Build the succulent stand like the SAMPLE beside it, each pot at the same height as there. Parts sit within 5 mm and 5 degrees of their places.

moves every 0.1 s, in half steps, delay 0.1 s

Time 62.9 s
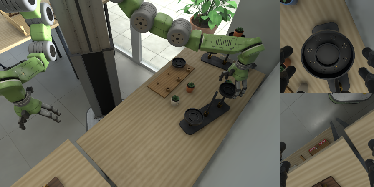C552 R386673352500600500597500522126t518426647i518574647m482574647r482426647e381635425 L616682404503600500526499403110t519563647i518437647m482437647r482563647e542617429

L463478483504526480500
L458486483504524480500
L462488485503522483500
L474492493502514490500
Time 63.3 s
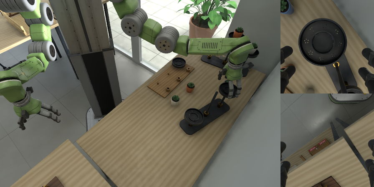C552 R386673352500600500597500522126t518426647i518574647m482574647r482426647e381635424 L609678400518598501508500400110t518563647i518437646m482437647r482563647e529626429

hold
hold
hold
hold
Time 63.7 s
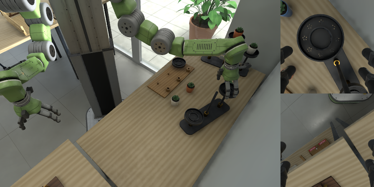C552 R386673352500600500597500522126t518426647i518574647m482574647r482426647e381635425 L608677399521598501504500400110t518563647i518437646m482437647r482563647e525629430

Re501514493 Le502498499
hold
hold
hold
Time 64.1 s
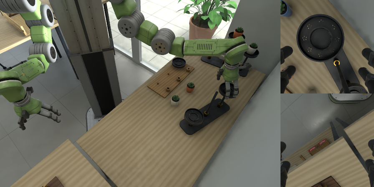C552 R386673352500600500597500522126t518426647i518574647m482574647r482426647e381637424 L608677399520598501504500400110t518563647i518437646m482437647r482563647e525628430

hold
B499501500
B495506500
B487515500
B478527499
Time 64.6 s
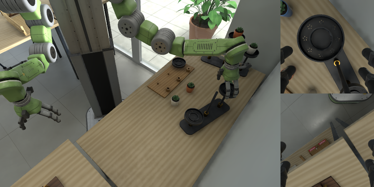C552 R387673352500600501597500522126t518426647i518574647m482574647r482426647e382637425 L608677400521598501504500400110t518563647i518437646m482437647r482563647e526628431

B470537499
B464544499
B460548499
B459549498
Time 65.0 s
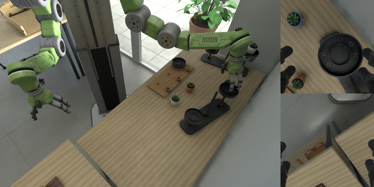C552 R397673367500600501598500522126t518426647i518574647m482574647r482426647e393637440 L618677414521598501504500400110t518563647i518437646m482437647r482563647e537628445

B461547498
B466541499
B472534500
B480524500
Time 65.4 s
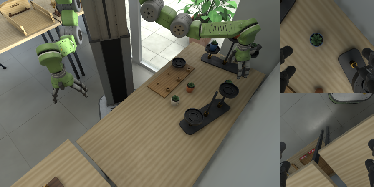C552 R413672388500600500598500522126t518426647i518574647m482574647r482426647e408637459 L635678434520598501504500400110t518563647i518437646m482437647r482563647e552628465

B489513499
hold
hold
hold
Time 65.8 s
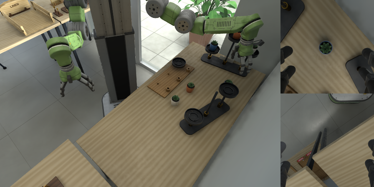C552 R418672396500600500598500522126t518426647i518574647m482574647r482426647e413637466 L640677441520598500503500400110t518563647i518437646m482437647r482563647e557628471

hold
hold
hold
hold
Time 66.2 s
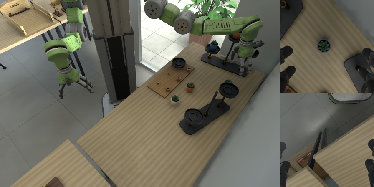C552 R417673394500600501598500522126t518426647i518574647m482574647r482426647e413637466 L639677439521598501503501400110t518563647i518437646m482437647r482563647e557628471

hold
hold
hold
L497512504
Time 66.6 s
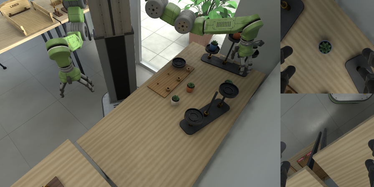C552 R418673395500600500598500522126t518426647i518574647m482574647r482426647e413637466 L640677440520598501503500400110t518563647i518437646m482437647r482563647e557628471

L499530507
R500498504 L499546512
L499554512
L499568512500498500500
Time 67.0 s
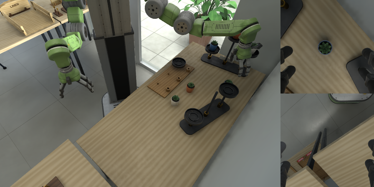C552 R418673394500600500598500522126t518426647i518574647m482574647r482426647e413637466 L640683441520598501503500400110t518563647i518437646m482437647r482563647e557630472

L498574510
L498572510
L496566511
L498552510
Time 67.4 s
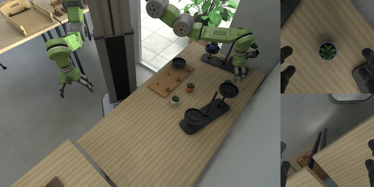C552 R418673394500600500598500522126t518426647i518574647m482574647r482426647e413637466 L640698443520598502504501400110t518563647i518437646m482437647r482563647e556634473

L497540508499498498500
L497522504
L498506501499500498500
hold
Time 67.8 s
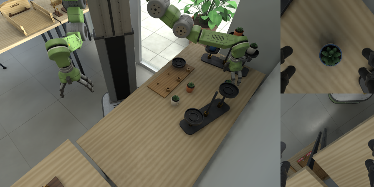C552 R418673394500600500598500522126t518426647i518574647m482574647r482426647e413637466 L640708444520598502505501400110t518563647i518437646m482437647r482563647e557636473

hold
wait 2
L496496502
hold
L496496502
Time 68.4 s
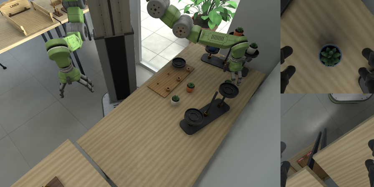C552 R418673394500600500598500522126t518426647i518574647m482574647r482426647e413637466 L640707444521598501505500400110t518563647i518437646m482437647r482563647e556636473

hold
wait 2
L496504497t500494500i500506500m500504500r500495500
L496512491t500489500i500512500m500510500r500489500
L496534493t500489500i500512500m500510500r500488500
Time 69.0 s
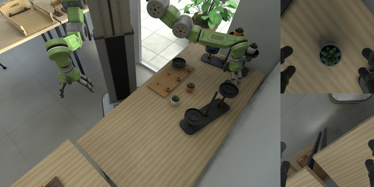C552 R418673394500600500598500522126t518426647i518574647m482574647r482426647e413637466 L640708444521598501505500400108t518562647i518438646m482438647r482562647e556636473

L498552496t500493500i500512500m500510500r500488500
L496560502t500496500i500513500m500510500r500488500
L496550502t500496500i500511500m500511500r500488500
L496528502t500494500i500505500m500511500r500495500
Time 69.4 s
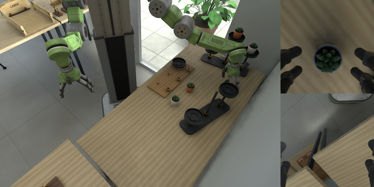C552 R418673394500600500598500522126t518426647i518574647m482574647r482426647e413637466 L639717443520598502505501400081t518551647i518454646m482450647r482548647e558636472

Lt500492500i500504500m500504500r500495500
Lt500492500i500502500m500504500
Lt500498500i500510499m500509499r500490499
Lt500499500i500501500m500502500r500499500
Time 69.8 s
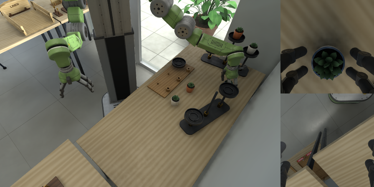C552 R418673394500600500598500522126t518426647i518574647m482574647r482426647e413637466 L639721443521598501505500400066t518542647i518460646m482459647r482540647e559636471

Lt500495499i500503500m500504499r500497500
Lt500489500i500506501m500507500r500494501
Lt500488500i500512500m500512500r500488500
Lt500488500i500512500m500512500r500488500
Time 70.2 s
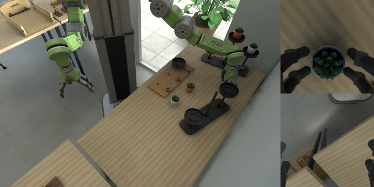C552 R418673394500600500598500522126t518426647i518574647m482574647r482426647e413637466 L639721443521598501505500400055t518537647i518465646m482465646r482535647e559636472

Lt500488500i500512500m500512500r500487500
Lt500497499i500505499m500504499r500495499
Lt500494498i500512497m500509497r500490497
Lt500491496i500516494m500514495r500487495
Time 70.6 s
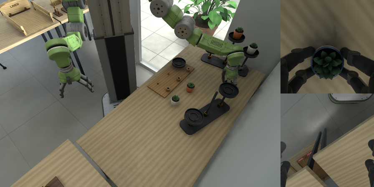C552 R418673394500600500598500522126t518426647i518574647m482574647r482426647e413637466 L639721443521598501505500400038t518528647i518473647m482475647r482525647e559636472

L499494503i500515495m500512496
L499480503
L495466503i500514496
L484458503
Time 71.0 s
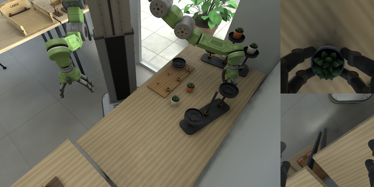C552 R418673394500600500598500522126t518426647i518574647m482574647r482426647e413637466 L639719443520598501505500400037t518527646i518475646m482476646r482525647e558637472

L467458505r500487496
L446456504t500489497i500517495m500514496r500484495
L428456500t500488497i500519494m500516495r500482494
L413454491t500487496i500520493m500517494r500481493
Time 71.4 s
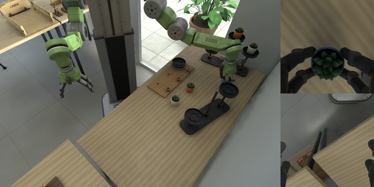C552 R418673394500600500598500522126t518426647i518574647m482574647r482426647e413637466 L631711443521598501505500400036t518527646i518475646m482476646r482525646e550640475

L406454481
L404456472
L404458463
L406462453
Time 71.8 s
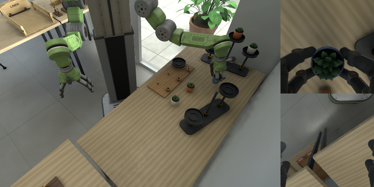C552 R418673394500600500598500522126t518426647i518574647m482574647r482426647e413637466 L612701439521598501505500400036t519526646i518475646m482477646r482524646e535645478

L409464447
L415468439
L417470431
L423474424
